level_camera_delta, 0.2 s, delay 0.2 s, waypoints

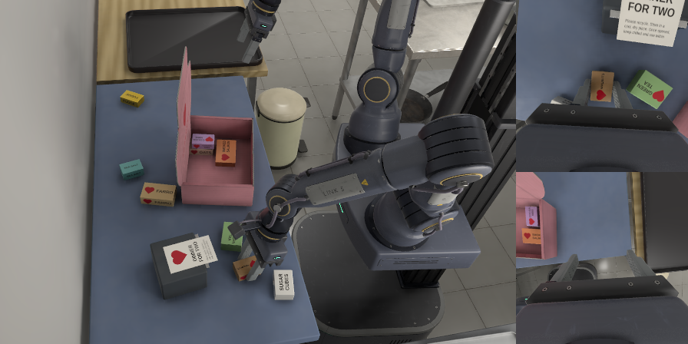R 16 752 1141, -34 94 -6, -16 0 99, 91. L 44 907 546, -29 95 -12, -39 0 92, 40. Base. Camera 926, 5 74 67, 100 -7 0

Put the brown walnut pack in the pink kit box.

R500500500 L500496501499500499495 B500500500
